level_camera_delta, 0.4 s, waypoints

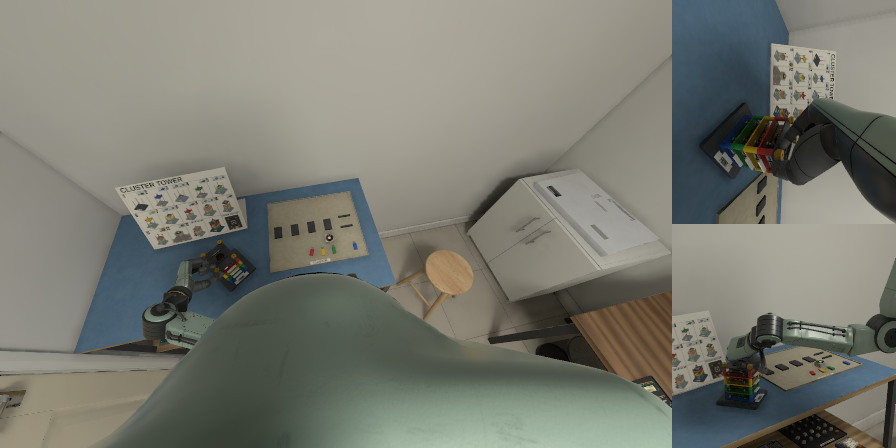R -442 786 288, 46 70 55, -76 0 65, 13, tips 19 34 149, 21 79 150, 8 53 86, -13 49 78. Base. Camera 941, 0 85 53, 100 0 0

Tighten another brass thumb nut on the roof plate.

R499489501500500500499t500500500i500501500m499499502r500500500 B500500500
